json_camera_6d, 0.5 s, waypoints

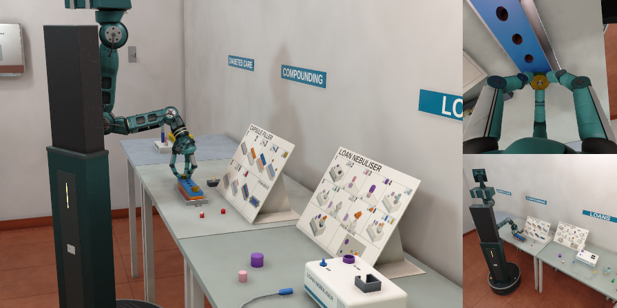R -188 83 2188, 0 97 23, -78 -15 61, 23, tips 0 -20 151, 18 10 152, -17 10 151. Base. Camera 655, 0 -97 -23
{"arm": {"position": [-0.188, 0.083, 2.188], "rotation": [-0.630, 0.180, -0.756, -0.777, -0.150, 0.611], "gripper": 0.023, "thumb": [0.000, -0.020, 0.151], "index": [0.018, 0.010, 0.152], "middle": [-0.017, 0.010, 0.151]}, "base": [0.000, 0.000, 0.000]}

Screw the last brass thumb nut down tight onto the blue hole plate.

{"arm": {"position": [-0.189, 0.080, 2.188], "rotation": [-0.972, 0.056, -0.230, -0.237, -0.227, 0.945], "gripper": 0.039, "thumb": [0.000, 0.020, 0.119], "index": [-0.028, -0.017, 0.101], "middle": [0.028, -0.016, 0.103]}, "base": [0.000, 0.000, 0.000]}
